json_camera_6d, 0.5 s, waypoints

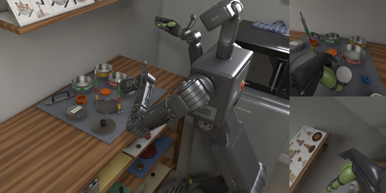R 71 -412 1582, -98 -16 -8, 2 -53 85, 96, tips 15 -12 123, 21 106 124, 4 106 125, -13 107 122, -28 104 102. L -93 -47 1639, -1 30 95, 100 6 -1, 52, tips 15 -1 125, 15 -92 125, 6 -44 75, -10 -40 66, -21 -39 60. Base. Camera 933, 5 -83 -56
{"right": {"position": [0.071, -0.412, 1.582], "rotation": [0.182, -0.829, -0.529, 0.022, -0.534, 0.845], "gripper": 0.096, "thumb": [0.015, -0.012, 0.123], "index": [0.021, 0.106, 0.124], "middle": [0.004, 0.106, 0.125], "ring": [-0.013, 0.107, 0.122], "little": [-0.028, 0.104, 0.102]}, "left": {"position": [-0.093, -0.047, 1.639], "rotation": [0.058, -0.951, 0.302, 0.998, 0.058, -0.008], "gripper": 0.052, "thumb": [0.015, -0.001, 0.125], "index": [0.015, -0.092, 0.125], "middle": [0.006, -0.044, 0.075], "ring": [-0.010, -0.040, 0.066], "little": [-0.021, -0.039, 0.060]}, "base": [0.000, 0.000, 0.000]}

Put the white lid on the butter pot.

{"right": {"position": [0.071, -0.412, 1.582], "rotation": [0.182, -0.828, -0.530, 0.021, -0.535, 0.844], "gripper": 0.096, "thumb": [0.015, -0.012, 0.123], "index": [0.021, 0.106, 0.124], "middle": [0.004, 0.106, 0.125], "ring": [-0.013, 0.107, 0.122], "little": [-0.028, 0.104, 0.102]}, "left": {"position": [-0.090, -0.034, 1.674], "rotation": [0.063, -0.951, 0.304, 0.998, 0.065, -0.002], "gripper": 0.034, "thumb": [0.015, -0.014, 0.125], "index": [0.015, -0.079, 0.125], "middle": [0.006, -0.043, 0.075], "ring": [-0.010, -0.040, 0.066], "little": [-0.021, -0.039, 0.060]}, "base": [0.000, 0.000, 0.000]}
